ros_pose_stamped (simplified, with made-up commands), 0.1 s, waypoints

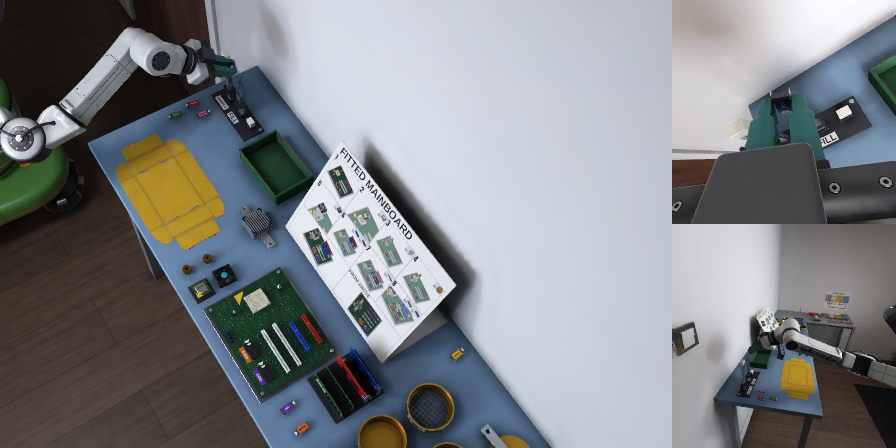R 632 696 1009, 1 79 -62, 94 -22 -26, 15. Base. Camera 1763 242 2425, -39 29 -88, 51 86 6
pose: {position: {x: 0.6324, y: 0.6956, z: 1.0091}, orientation: {x: -0.737, y: -0.515, z: -0.256, w: 0.356}}
gripper: {position: 0.0149}
base: {forward: 0.0000, left: 0.0000, turn_left: 0.000}

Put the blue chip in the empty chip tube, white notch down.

pose: {position: {x: 0.6313, y: 0.6997, z: 1.0086}, orientation: {x: -0.687, y: -0.578, z: -0.278, w: 0.342}}
gripper: {position: 0.0095}
